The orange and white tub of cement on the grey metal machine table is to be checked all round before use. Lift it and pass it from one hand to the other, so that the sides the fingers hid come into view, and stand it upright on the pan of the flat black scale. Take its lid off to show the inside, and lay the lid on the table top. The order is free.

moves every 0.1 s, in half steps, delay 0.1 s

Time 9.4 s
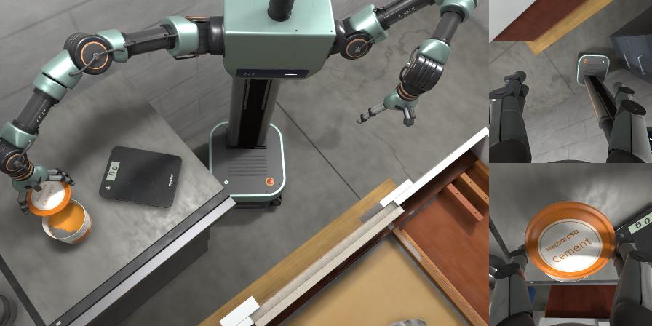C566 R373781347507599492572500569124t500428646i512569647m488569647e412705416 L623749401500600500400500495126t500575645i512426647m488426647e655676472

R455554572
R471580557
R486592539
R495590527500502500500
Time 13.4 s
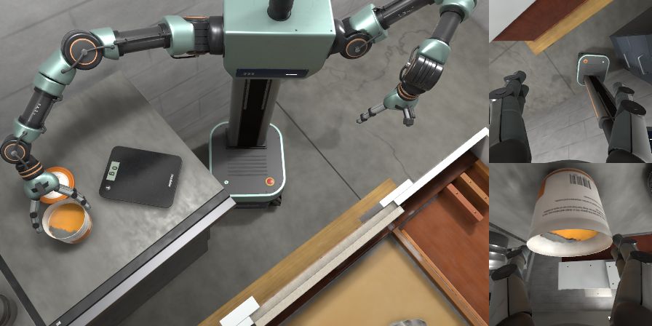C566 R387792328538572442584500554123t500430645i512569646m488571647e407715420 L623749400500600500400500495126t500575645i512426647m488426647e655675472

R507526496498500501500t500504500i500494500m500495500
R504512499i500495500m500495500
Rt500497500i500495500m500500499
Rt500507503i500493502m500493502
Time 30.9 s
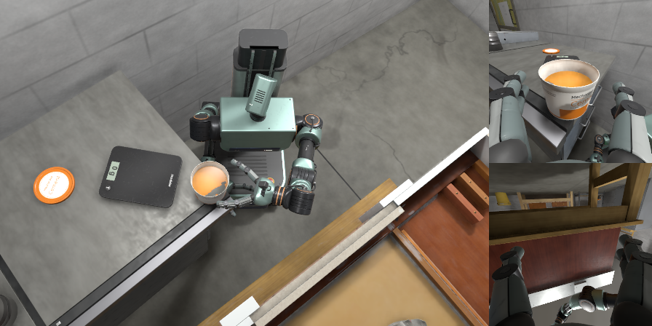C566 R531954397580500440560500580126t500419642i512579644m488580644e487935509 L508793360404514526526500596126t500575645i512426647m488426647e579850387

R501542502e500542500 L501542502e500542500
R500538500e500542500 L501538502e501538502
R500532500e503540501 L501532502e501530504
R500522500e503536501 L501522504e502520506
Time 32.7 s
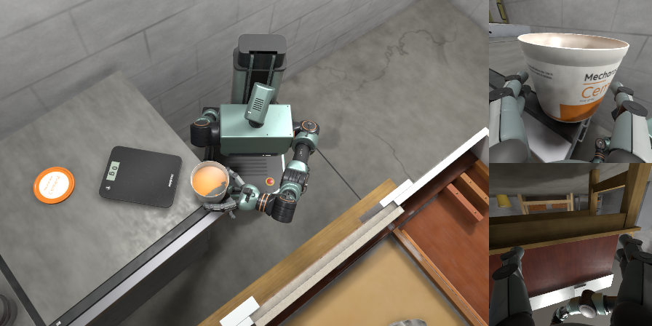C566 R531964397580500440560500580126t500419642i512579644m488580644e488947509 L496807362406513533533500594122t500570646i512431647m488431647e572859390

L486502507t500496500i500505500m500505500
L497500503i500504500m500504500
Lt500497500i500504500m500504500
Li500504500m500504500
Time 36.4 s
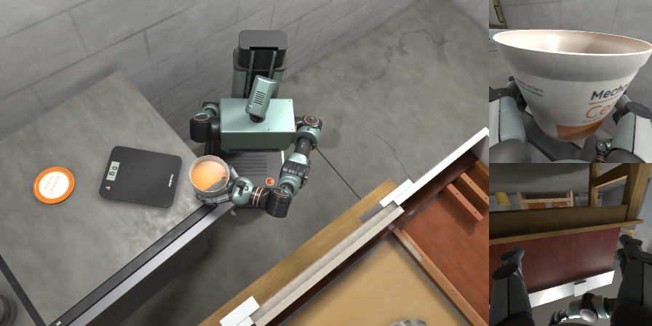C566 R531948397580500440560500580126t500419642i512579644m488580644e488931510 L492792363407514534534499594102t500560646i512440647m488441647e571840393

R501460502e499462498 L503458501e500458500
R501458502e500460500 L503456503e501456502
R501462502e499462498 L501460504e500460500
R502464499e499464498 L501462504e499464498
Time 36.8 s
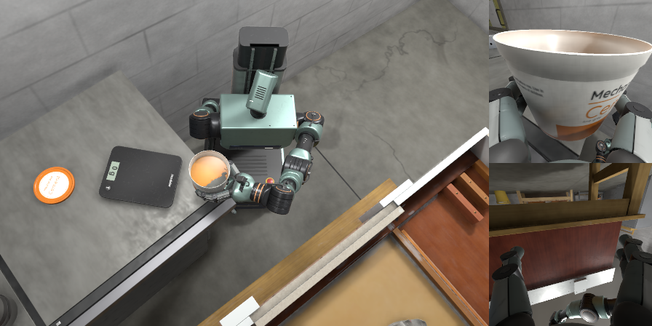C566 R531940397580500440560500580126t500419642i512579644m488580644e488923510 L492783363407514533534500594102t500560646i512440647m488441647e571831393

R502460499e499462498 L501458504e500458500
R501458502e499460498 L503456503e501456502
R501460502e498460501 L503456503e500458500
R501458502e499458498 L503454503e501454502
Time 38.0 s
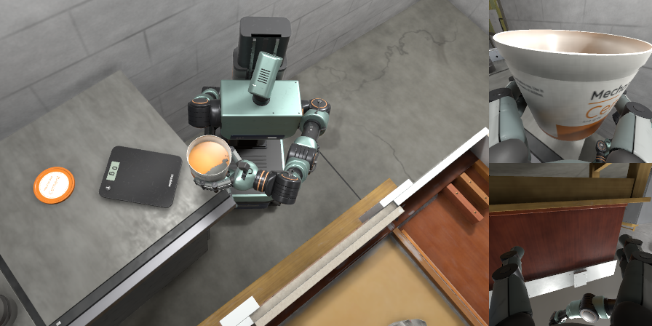C566 R531915397580500440560500580126t500419642i512579644m488580644e488898510 L492758363407514533534500594102t500560646i512440647m488441647e571806393

R503462501e499462498 L503458503e500460500
R503456501e501458497 L503454503e501452502
R501454502e500458500 L504454505e501452502
R501458502e498460501 L502454506e501456502
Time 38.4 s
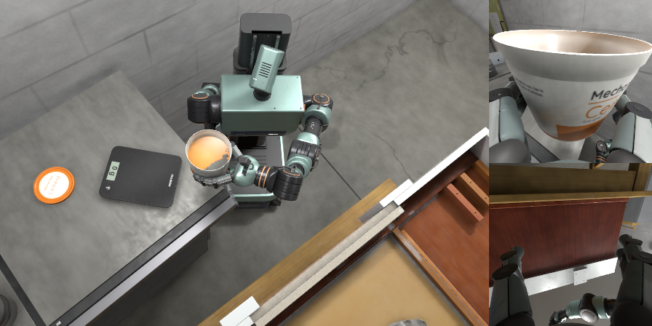C566 R531906397580500440560500580126t500419642i512579644m488580644e488889510 L492749363407514534534499594102t500560646i512440647m488441647e571797393

R501460502e497460499 L501458504e500458500
R501460502e499460498 L501458504e500458500
R501460502e499462498 L503458503e500460500
R501458502e499462498 L504456505e501456502
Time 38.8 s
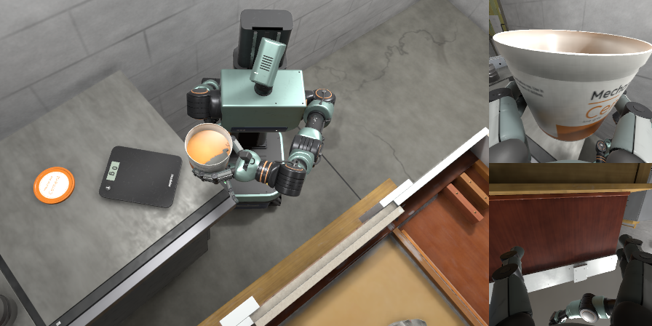C566 R531898397580500440560500580126t500419642i512579644m488580644e488880510 L492741363407514533534499594102t500560646i512440647m488441647e571789392

R501458502e499462498 L504456505e501456502
R501458502e499462498 L502454506e501454502
R503462501e499462498 L501460504e500460500
R503458501e499460498 L501456504e501456502
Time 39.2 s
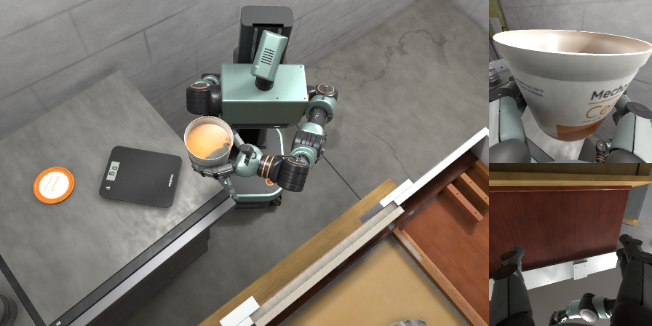C566 R531889397580500440560500580126t500419642i512579644m488580644e488872510 L492732363407514533534500594102t500560646i512440647m488441647e571780392

R501458502e499460498 L503456503e500456500
R501456502e497460499 L504454505e501454502
R501458502e499460498 L504456505e501454502
R501458502e499460498 L502456506e501456502
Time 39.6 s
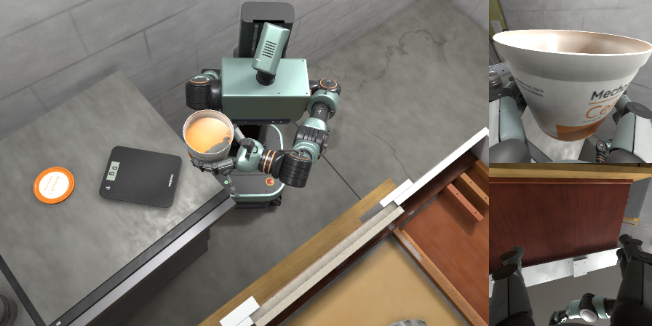C566 R531880397580500440560500580126t500419642i512579644m488580644e488863510 L492723363407514533534499594102t500560646i512440647m488441647e571772393

R501460502e499460498 L501456504e501456502
R501460502e499460498 L503458503e500458500
R501458502e499460498 L504458505e500458500
R503460501e499462498 L504460505e499462498
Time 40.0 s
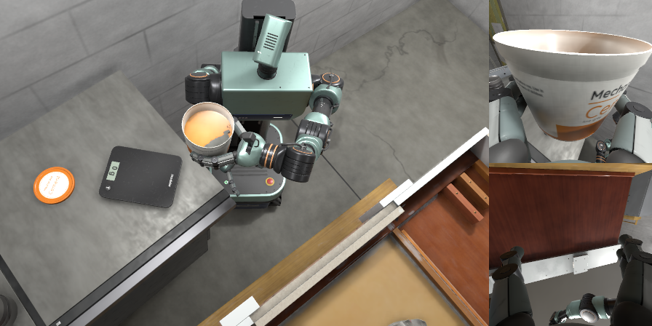C566 R531872397580500440560500580126t500419642i512579644m488580644e488854510 L492715363407514534534499594102t500560646i512440647m488441647e571763392

R503466503e497462497 L502464506e499470496
R501474502e497468497 L502472506e498478494
R501482502e497478497 L501478504e499482498
R501488502e499490498 L501486504e500490500
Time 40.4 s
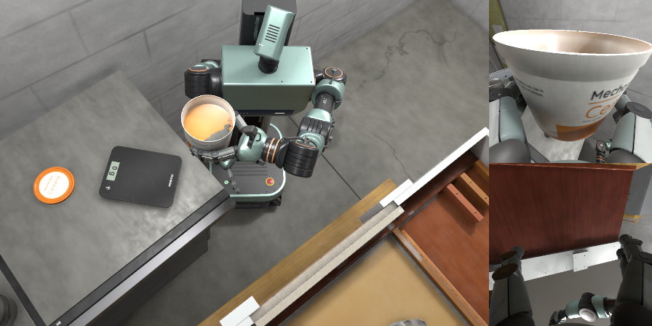C566 R531865396580500440560500580126t500419642i512579644m488580644e487848509 L492709363407514533534499594102t500560646i512440647m488441647e570759391

hold
L504494505
hold
hold
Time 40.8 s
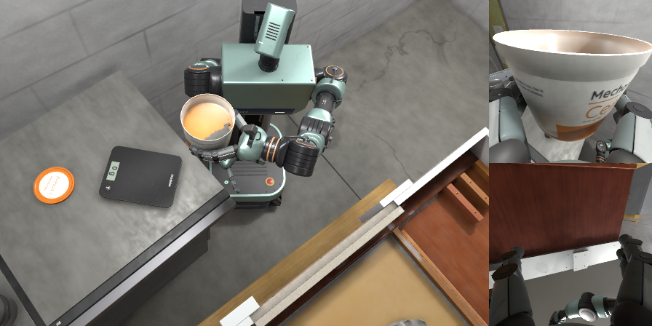C566 R531865396580500440560500580126t500419642i512579644m488580644e487847510 L492708363407514533534499594102t500560646i512440647m488441647e570759391

hold
R501494502 L502492506
R501486502e499488498 L502484506e501482502
R501476504e499476498 L504472505e501472502
R503464503e499466498 L504460505e501460502
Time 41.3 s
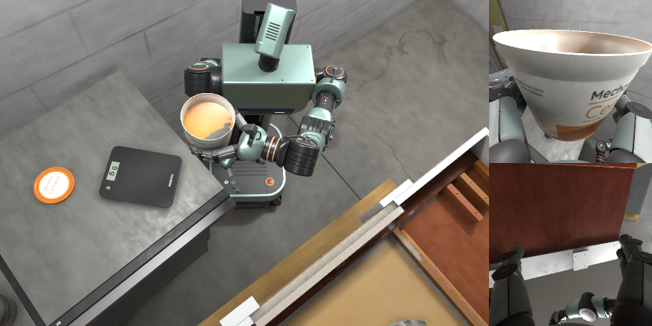C566 R531863396580500440560500580126t500419642i512579644m488580644e487845510 L492706363407514534534499594102t500560646i512440647m488441647e570756391

R503456501e502462499 L504454505e501450504
R501446502e502458499 L503444503e504434511
R501450502e502460499 L503448503e503440508
R501458502e500460500 L502454506e501452504
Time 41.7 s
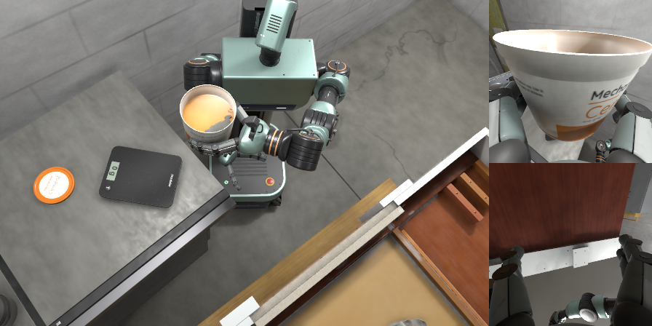C566 R531853397580500440560500580126t500419642i512579644m488580644e488836510 L492696363407514533534499594102t500560646i512440647m488441647e571744393

R501458502e499460498 L501458504e501456502
R501460502e499460498 L501458504e500460500
R501458504e499460498 L504456505e500458500
R503458503e499460498 L504456505e500458500
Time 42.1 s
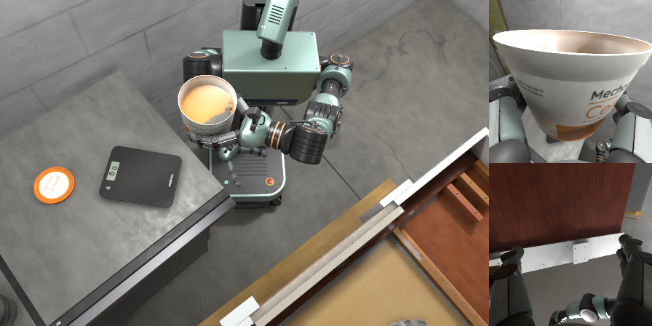C566 R531845396580500440560500580126t500419642i512579644m488580644e488827510 L492688363407514534534499594102t500560646i512440647m488441647e571736392

R503458503e499460498 L504456505e501456502
R501456502e499460498 L502454506e501452504
R501458502e499462498 L502456506e501456502
R501458502e499462498 L502456506e501456502
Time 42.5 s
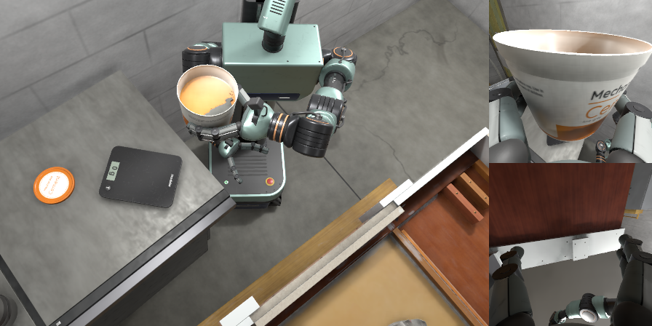C566 R531836396580500440560500580126t500419642i512579644m488580644e488819510 L492679363407514533534500594102t500560646i512440647m488441647e571727393

R501462502e499462498 L504460505e500460500
R501462502e499464498 L504458505e500460500
R503462503e499462498 L504460505e500460500
R503456503e499460498 L504454505e501452502
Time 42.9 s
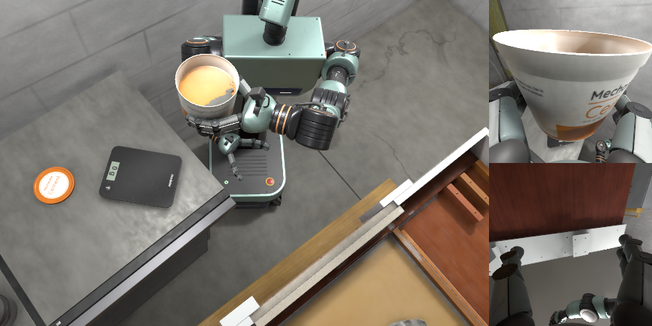C566 R531828396580500440560500580126t500419642i512579644m488580644e488810510 L492671363407514533534499594102t500560646i512440647m488441647e571719392

R501458504e499460498 L502456506e501454502
R501458502e497462499 L502456506e501456502
R501464502e497464497 L502462506e499464498
R501472502e497464497 L504470505e499478492
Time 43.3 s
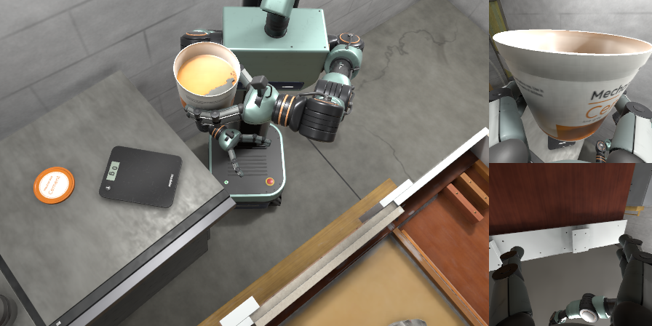C566 R531819396580500440560500580126t500419642i512579644m488580644e488802510 L492662363407514533534500594102t500560646i512440647m488441647e571711392

R501482504e497476497 L504482505e498488494
Re499490498 L503490503e499496496
hold
hold
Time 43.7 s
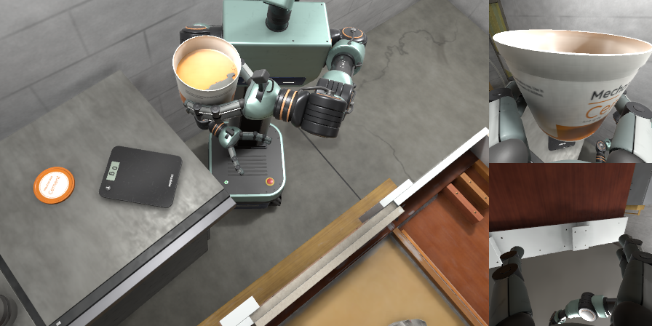C566 R531816397580500440560500580126t500419642i512579644m488580644e487798510 L492659363407514533534499594102t500560646i512440647m488441647e570710391

hold
E499495
R503498501 E493477
E487455
E483442
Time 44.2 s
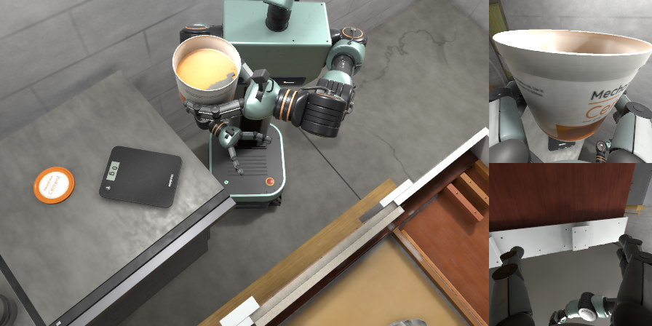C566 R531816396580500440560500580126t500419642i512579644m488580644e488798509 L492659363407514533534499594102t500560646i512440647m488441647e570710391

E486452
hold
hold
hold
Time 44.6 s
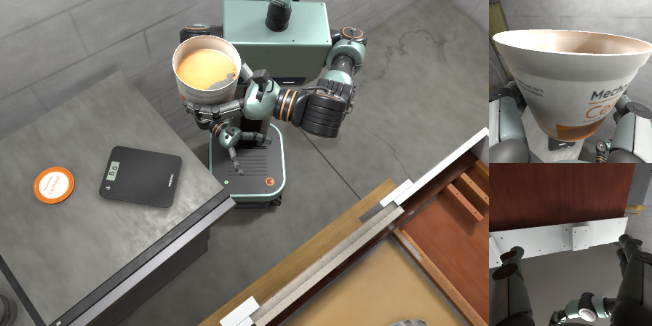C566 R531816396580500440560500580126t500419642i512579644m488580644e488798509 L492659363407514533534499594102t500560646i512440647m488441647e570710391

hold
hold
hold
R495488493t500502501i500499501m500498501 L506504499
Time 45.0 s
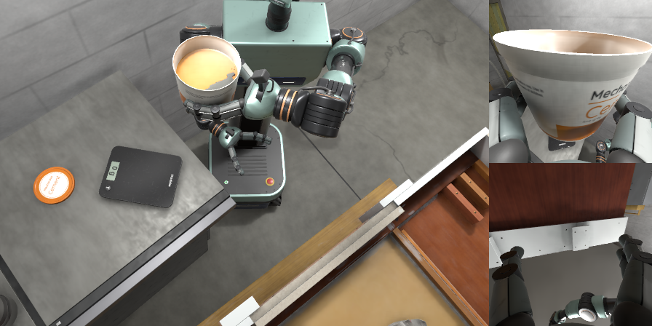C566 R531816396580500440560500580126t500419642i512579644m488580644e488798509 L492659363407514533534500594102t500560646i512440647m488441647e570710391

R489476483501498502500t500503501i500498501m500497501 L509514492
R480460467504496505500t500509504i500493503m500493503 L516532476
R469448452505494507500t500502501i500497501m500498501 L520546465
R465442448505494507500t500506502i500494502m500495502 L520554461
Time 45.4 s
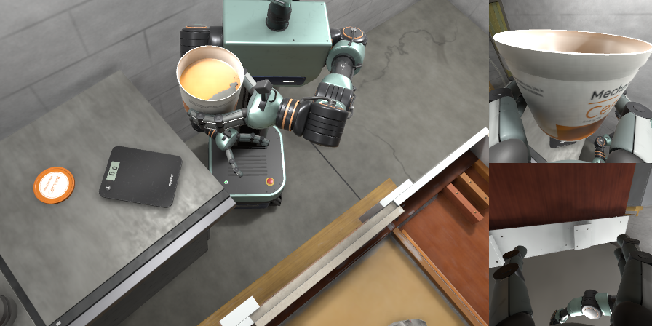C566 R527809390582504442558500582126t500425645i512575646m488575646e473805503 L495666358407514533534500594102t500560646i512440647m488441647e571715388

R465440448506496508500t500498500i500502500m500501500 L518558460
R464442452506496508500 L517558464
R465442454506496508500t500497499 L519558468498498501500
R468444455506496508500 L517556469498496501500
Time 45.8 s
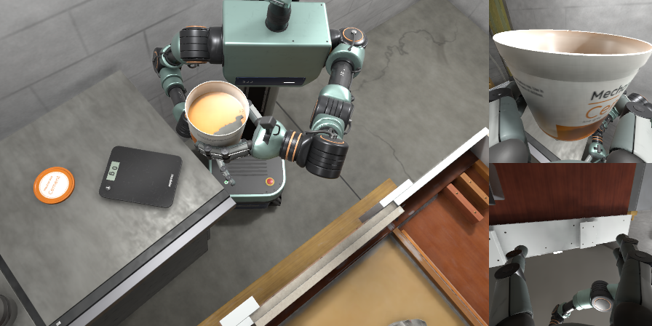C566 R519797378583512446554500584126t500423645i512576646m488576646e439805481 L498680348406513533533500594102t500560646i512440647m488441647e573725385

R469444457504496509500 L517558469
R469446457504496509500 L515556470499498498500
R469446457506496508500 L512556473499496498500
R465440454507496510500 L512556473500496500500
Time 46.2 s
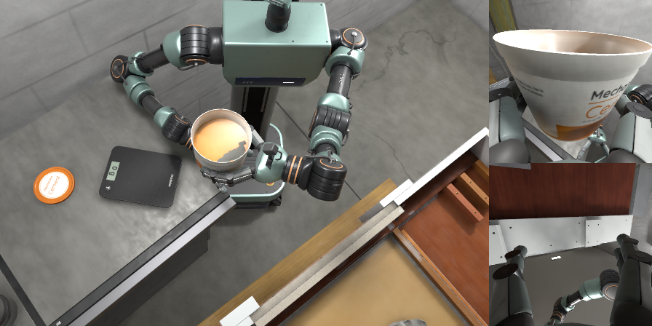C566 R512786368584520450551500586126t500423644i512577646m488576646e412785458 L500693340406514530530500595102t500560646i512440647m488441647e574733384

R461432449507496512500 L512558473500496500500
R460426445506498515500 L512562473500494500500
R460426447506498515500 L512564473500494500500
R467432453507498512500 L512562473500494500500
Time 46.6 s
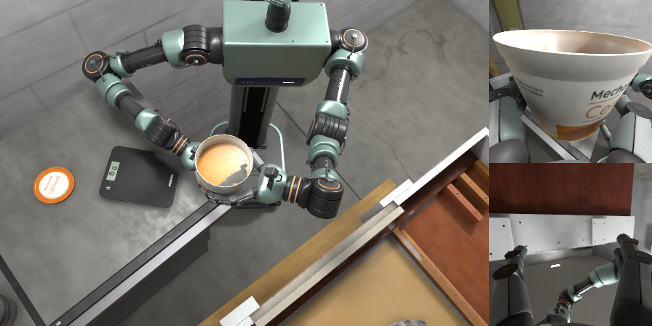C566 R503771356583531454549500587126t500423644i512577646m488576646e404768443 L502707333404513526526500596102t500560646i512440647m488441647e575743383

R471436458507500512500 L511562474499492498500
R476436458505502513500 L511564474499490498500
R479434457505502511500 L512566471498490501500
R483430455505504511500 L512566473500490500500
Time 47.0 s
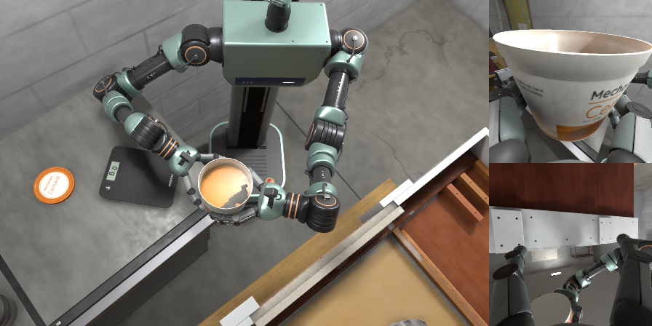C566 R497758346580540455549500587126t500423644i512577646m488576646e415781426 L503722326403514520520500598102t500560646i512440647m488441647e576752383

R486422452505508513500 L514566472500490500500
R494416450505512513500 L512554477498490501500
R503404451507514510500 L510544483500492500500
R513404453506518508500 L508524492500496500500i500524501m500525501
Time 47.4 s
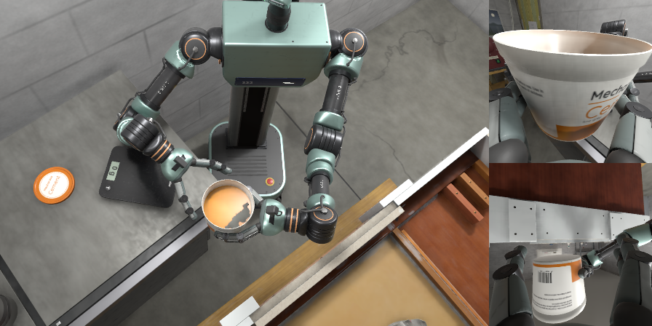C566 R495741334573549452555499584126t500423644i512577646m488576646e435780399 L505736319402513513513500599102t500560646i512440647m488441647e577759384

R524402455502524506500
R533408460499526503500 L505496507
R538414467498526501500 L503494507
R533436475497522499500
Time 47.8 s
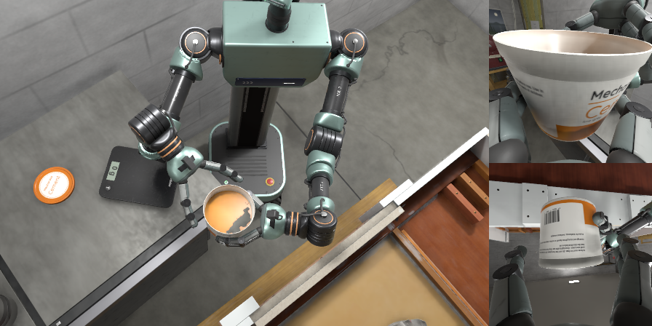C566 R500722324563551441568500573126t500423644i512577646m488576646e458767381 L506738319402513512513500599102t500560646i512440647m488441647e578760384

R522460486497514499500
R509480496
hold
hold
